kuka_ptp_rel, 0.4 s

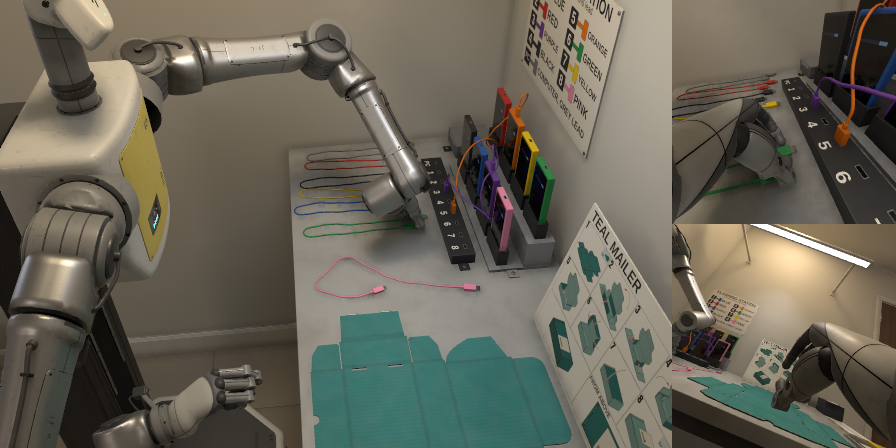R joints -14 68 -70 119 -111 -75 145, 278 -238 95, 84 31 -44, 47 -2 88, 9, tips 17 33 122, 18 68 124, 7 47 81, -11 44 71. L joints 78 40 -109 83 -129 81 1, 659 279 4, 50 3 -87, 6 -100 0, 8, tips 17 -33 122, 18 -68 124, 7 -47 80, -11 -43 71. Torso joints 805. Base. Camera 398 -912 1025, 3 76 -65, 100 -8 -4

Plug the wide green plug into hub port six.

R: PTP_REL {A1 0.18, A2 -0.04, A3 0.08, A4 0.07, A5 0.31, A6 0.29, A7 -0.11}
L: PTP_REL {A1 -0.89, A2 -0.76, A3 -0.01, A4 -1.71, A5 -0.33, A6 -0.79, A7 -0.39}
L: GRIP(7.6)
L: SET_thumb({thumb_x 0.5, thumb_y -2.2, thumb_z -0.7})
L: SET_index({index_x 0.5, index_y 2.4, index_z -1.1})
